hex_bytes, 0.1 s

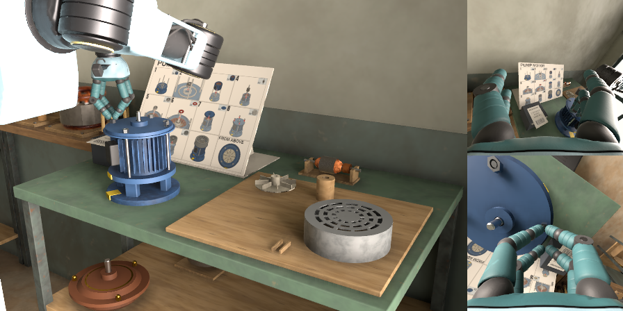R -289 282 1174, 0 100 -1, -100 0 9, 1, tips 19 -9 130, 19 8 130, -19 8 130, -19 -8 130. L -516 68 1337, 93 7 35, 36 -32 -88, 112, tips 19 66 131, 19 -66 131, -19 -66 131, -19 66 131. Base. Camera 472, 0 32 95, 100 1 0

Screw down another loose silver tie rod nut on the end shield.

80A8277FA8077FA5EBEE17F97F4806800800800800800800800800800800800800800800800000800800800800800800800800800800800800800800800
